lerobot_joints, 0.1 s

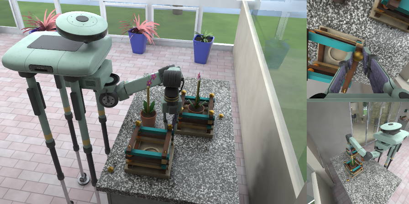R joints -12 111 63 89 67 116 166, 602 -277 161, 0 0 -100, 96 29 0, 24. Torso joints 610. Base. Camera 677 -1199 967, -13 80 -59, 99 16 0
{"j1.pos": -12.2, "j2.pos": 111.0, "j3.pos": 62.7, "j4.pos": 89.3, "j5.pos": 67.0, "j6.pos": 115.7, "j7.pos": 165.6, "grip.pos": 20, "t1.pos": 610.2, "forward.pos": 0.0, "left.pos": 0.0, "turn_left.pos": 0.0}

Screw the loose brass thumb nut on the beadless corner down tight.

{"j1.pos": -12.2, "j2.pos": 111.0, "j3.pos": 62.7, "j4.pos": 89.2, "j5.pos": 67.1, "j6.pos": 115.7, "j7.pos": 165.7, "grip.pos": 18, "t1.pos": 610.2, "forward.pos": -0.1, "left.pos": 0.0, "turn_left.pos": 0.0}
